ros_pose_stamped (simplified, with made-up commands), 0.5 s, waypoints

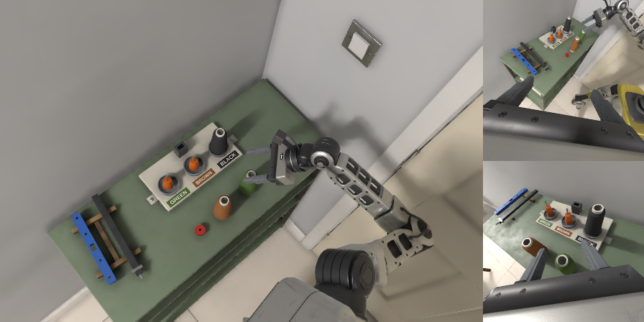R 292 -463 130, 75 15 -65, 20 -98 0, 66. L 409 73 278, -5 -79 -62, -100 3 4, 110. Camera 270 7 1179, 4 -41 -91, -94 -31 10
right_pose: {position: {x: 0.2924, y: -0.4632, z: 0.1296}, orientation: {x: -0.903, y: -0.093, z: -0.418, w: 0.043}}
right_gripper: {position: 0.0662}
left_pose: {position: {x: 0.4085, y: 0.0735, z: 0.2776}, orientation: {x: 0.633, y: -0.639, z: 0.292, w: 0.326}}
left_gripper: {position: 0.1100}

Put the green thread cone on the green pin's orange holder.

right_pose: {position: {x: 0.2822, y: -0.4557, z: 0.1307}, orientation: {x: -0.901, y: -0.117, z: -0.414, w: 0.053}}
left_pose: {position: {x: 0.4088, y: 0.0731, z: 0.2777}, orientation: {x: 0.634, y: -0.638, z: 0.292, w: 0.326}}
